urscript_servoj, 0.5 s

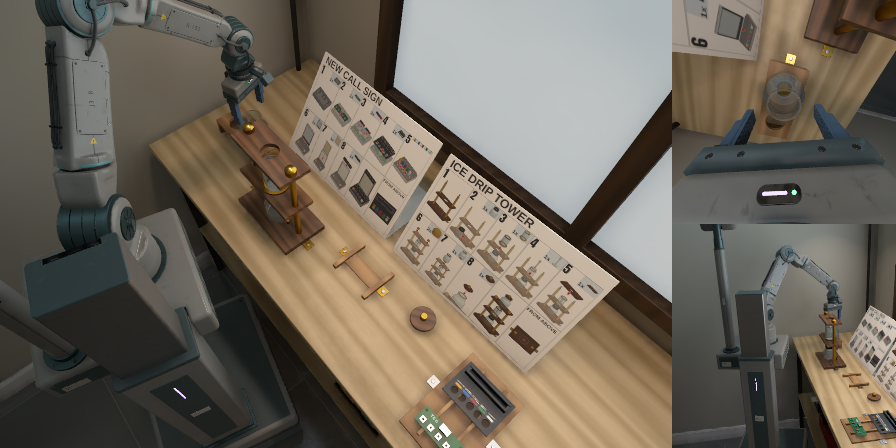R joints 24 37 -37 104 30 49 71, 374 -396 175, 1 0 -100, -55 83 -1, 85. Torso joints 569. Base. Camera -584 -202 1095, 49 -23 -84, -43 -90 -1
servoj([0.4170, 0.6514, -0.6533, 1.8120, 0.5181, 0.8485, 1.2365])
rq_move(58)
set_torso([0.569])
set_base([0.000, 0.000, 0.0000])

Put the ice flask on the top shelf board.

servoj([0.4516, 0.7128, -0.6095, 1.8287, 0.5650, 0.7736, 1.1969])
rq_move(142)
set_base([0.000, 0.000, -0.0002])
